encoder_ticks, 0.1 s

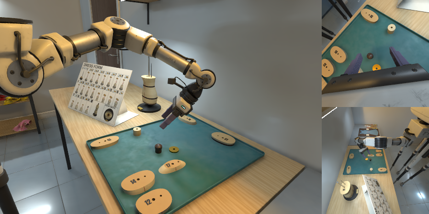R joints -30 106 116 92 -116 -104 -13, 671 -8 128, -49 42 -77, 65 76 0, 79. Torso joints 680. Base. Camera 280 -532 447, 54 76 -37, 82 -57 2
1706,3250,3365,3091,732,868,1897,79,680,0,0,2048

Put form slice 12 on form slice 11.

1742,3212,3359,3107,652,905,1723,79,681,0,0,2048
